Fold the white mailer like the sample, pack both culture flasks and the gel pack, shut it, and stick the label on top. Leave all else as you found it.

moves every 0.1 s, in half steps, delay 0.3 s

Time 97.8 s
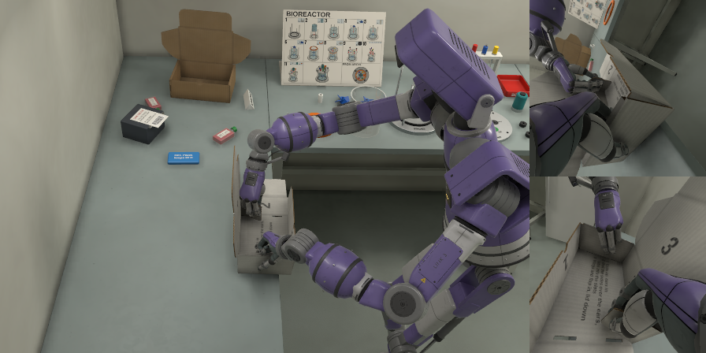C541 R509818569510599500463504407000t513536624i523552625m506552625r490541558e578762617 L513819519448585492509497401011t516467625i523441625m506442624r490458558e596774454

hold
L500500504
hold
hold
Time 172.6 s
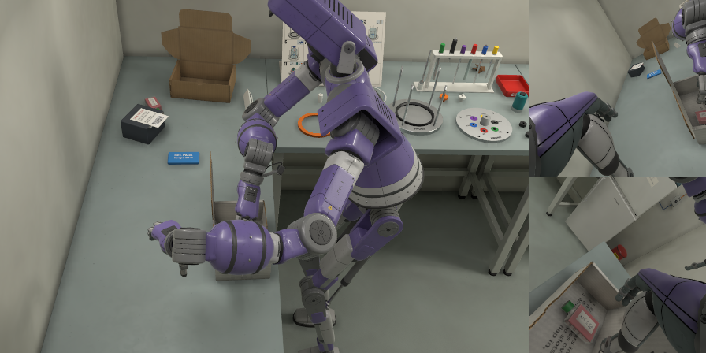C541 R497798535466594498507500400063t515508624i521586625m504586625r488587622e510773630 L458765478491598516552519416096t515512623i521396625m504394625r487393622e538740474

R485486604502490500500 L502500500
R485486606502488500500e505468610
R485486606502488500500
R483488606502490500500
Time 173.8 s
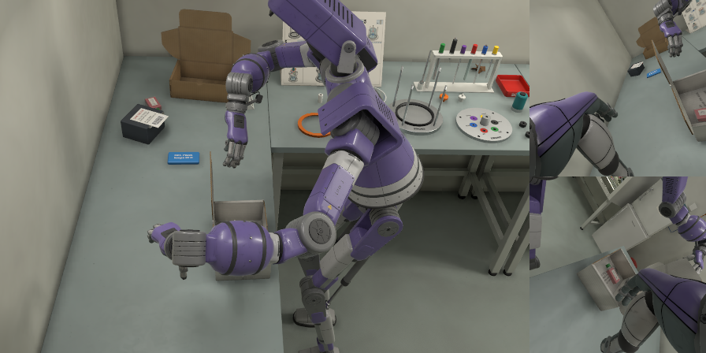C541 R487787601466594491529501404063t515508624i521586625m504586625r488587622e520754692 L458765478491598516552518416096t515512623i521396625m504394625r487393622e537740474

R447488592502524498500
R445490586500528498500
R440490585500532500500
R438490583500534502500
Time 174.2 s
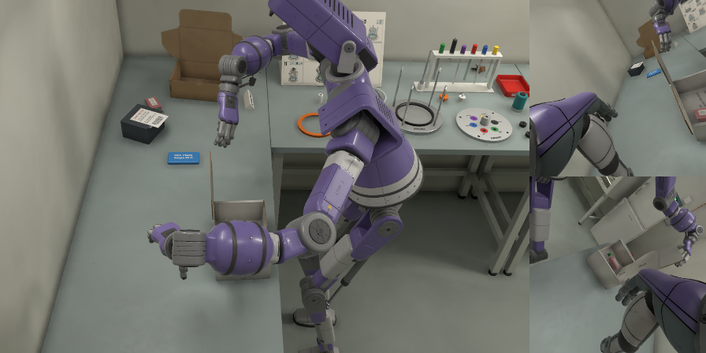C541 R478784621466594494521501402063t515508624i521586625m504586625r488587622e531744704 L458765478491598516552518416096t515512623i521396625m504394625r487393622e537740474

R436490585500536500500
R440490583500534500500
R436488585500536500500
R438490585502536500500
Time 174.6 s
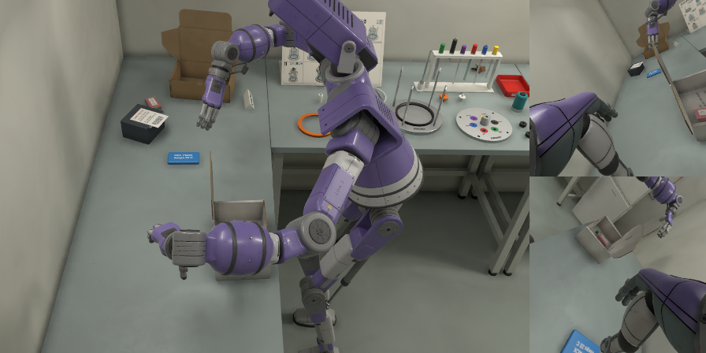C541 R465782640465594501497501400063t515508624i521586625m504586625r488587622e536739709 L458765478491598516552518416096t515512623i521396625m504394625r487393622e537740474

R438490585502534502500e494488501
R438490583500534502500
R438490583500534500500
R438490583500534500500
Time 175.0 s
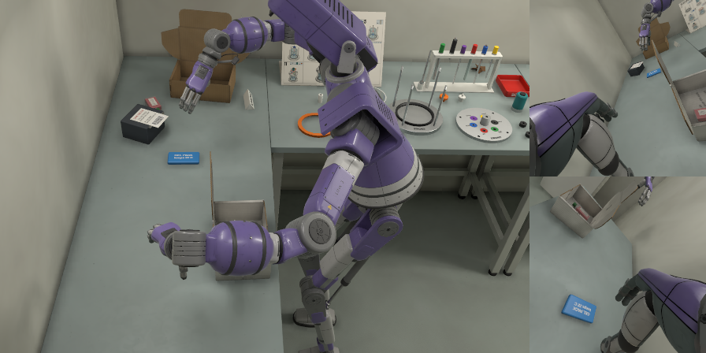C541 R452780659468594510471501404063t515508624i521586625m504586625r488587622e538737710 L458765478491598516552518416096t515512623i521396625m504394625r487393622e537740474

R436488585500534502500
R436490583500534502500
R438490583502534500500
R436490585502536500500
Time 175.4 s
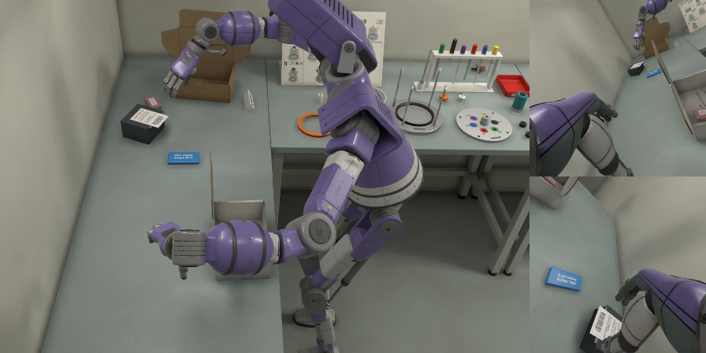C541 R437777679472594518445500416063t515508624i521586625m504586625r488587622e533736708 L458765478491598516552518416096t515512623i521396625m504394625r487393622e537740474

R434488585502536502500
R434488585502534502500
R438490583502534502500
R440490579502532500500
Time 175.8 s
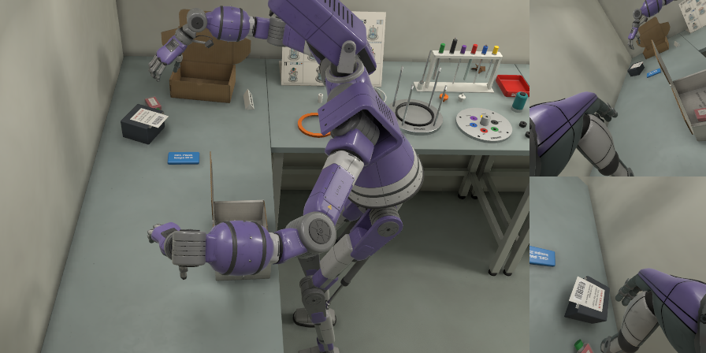C541 R425775696477594524428500431063t515508624i521586625m504586625r488587622e526737704 L458765478491598515552518416096t515512623i521396625m504394625r487393622e537740474

R461494550502522500500
R486496516
hold
hold
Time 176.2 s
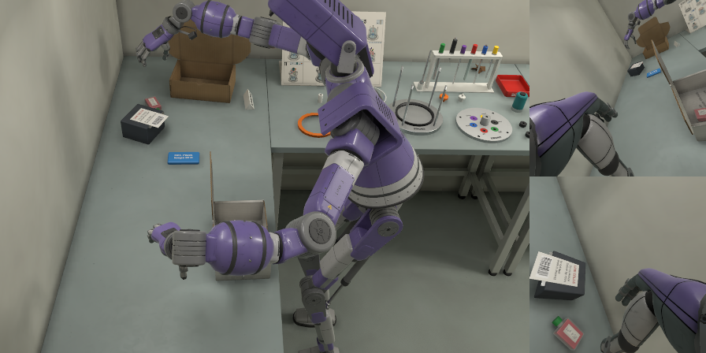C541 R412773713484594529413500450063t515508624i521586625m504586625r488587622e510732692 L458765478491598515552518416096t515512623i521396625m504394625r487393622e537740474

hold
R498506498 L498506500
R500520498e500522504 L500518500500500498500e496520500
R500538500500500498500e499546506 L500534500e494542501
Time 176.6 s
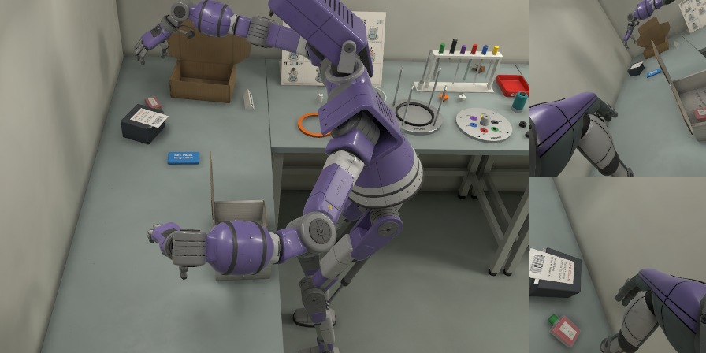C541 R412773714484594530413500451063t515508624i521586625m504586625r488587622e510732692 L458765478491598516552518416096t515512623i521396625m504394625r487393622e537740474

R502552502e499566510 L500546500e492560501
R500548500e499568508 L500548500500500500500e494562501
R500546500e499564506 L500548500e496558500
R500540498e499556506 L500542500e498550498
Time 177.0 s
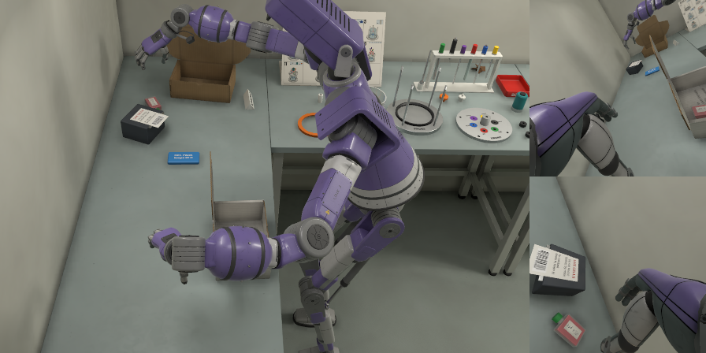C541 R412780713485594530413502451063t515508624i521586625m504586625r488587622e509737693 L458770478492599515552517416096t515512623i521396625m504394625r487393622e537744474

R500534500e499550506 L500536500e498546498
R500534500e498548504 L500532500e498544498
R500532502e498546504 L500532500e496542498
R498532500e498546504 L500534500e498544498
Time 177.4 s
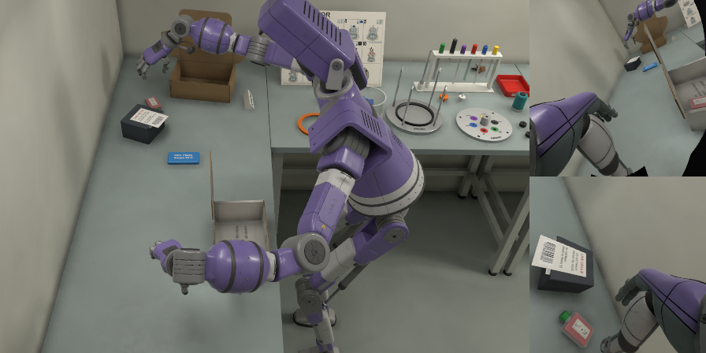C541 R412789713484594530413501451063t515508624i521586625m504586625r488587622e510751694 L458780478492599515552517416096t515512623i521396625m504394625r487393622e536757474

R500536500e498548504 L500538500e498546498
R500538500e498552502 L500538500e498548500
R500538500e498552502 L500538500e498550500
R498540498e498552500 L500540500500500502500e498550500
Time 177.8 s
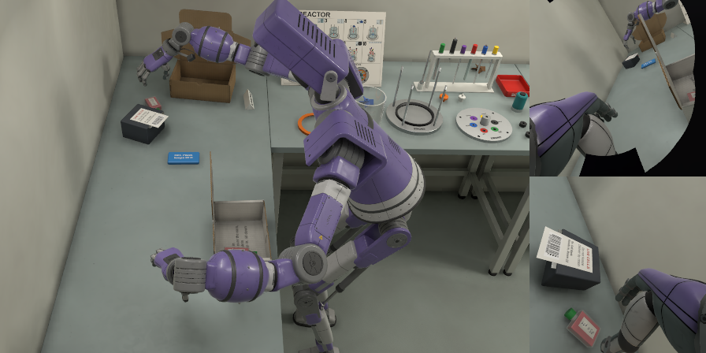C541 R412797713484594530413501451063t515508624i521586625m504586625r488587622e509761695 L458788478492599515552517416096t515512623i521396625m504394625r487393622e535766474

R498538500500500502500e498550500 L500538500e498548502
R500530500e498548500 L500532500e496544500
R500516500e496538498 L500520500e494534501
hold
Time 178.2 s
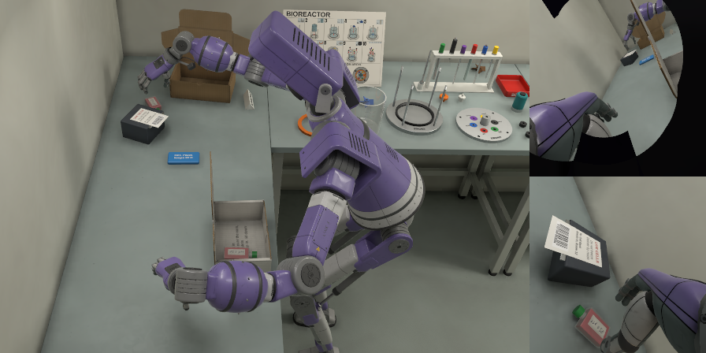C541 R412805713484594530413501451063t515508624i521586625m504586625r488587622e509772696 L458796478491598516552518416096t515512623i521396625m504394625r487393622e535776474

hold
hold
hold
hold
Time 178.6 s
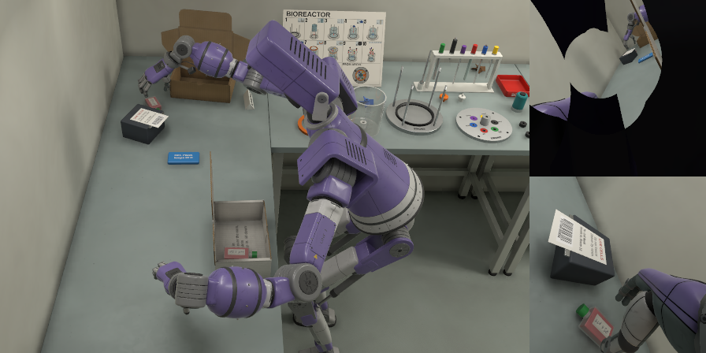C541 R412808713483594530413500451063t515508624i521586625m504586625r488587622e508779695 L458799478491598516552518416096t515512623i521396625m504394625r487393622e534783474

hold
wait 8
R493532507500502500500
R483564512500504500500
R479576514 L498500500
